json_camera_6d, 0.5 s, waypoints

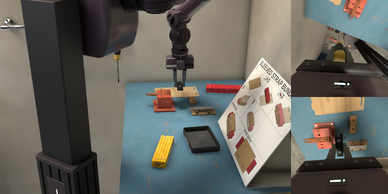R 142 -56 1621, 2 92 40, 100 -3 2, 23. L -119 -211 1592, 2 92 40, 30 37 -88, 29. Base. Camera 707, -2 -92 -40
{"right": {"position": [0.142, -0.056, 1.621], "rotation": [-0.027, -0.401, 0.916, 0.999, -0.032, 0.015], "gripper": 0.023}, "left": {"position": [-0.119, -0.211, 1.592], "rotation": [0.955, -0.139, 0.263, 0.296, 0.373, -0.879], "gripper": 0.029}, "base": [0.000, 0.000, 0.000]}

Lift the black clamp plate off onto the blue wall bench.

{"right": {"position": [0.163, -0.002, 1.641], "rotation": [-0.021, -0.400, 0.916, 0.999, -0.031, 0.010], "gripper": 0.000}, "left": {"position": [-0.119, -0.211, 1.592], "rotation": [0.955, -0.139, 0.264, 0.297, 0.373, -0.879], "gripper": 0.000}, "base": [0.000, 0.000, 0.000]}
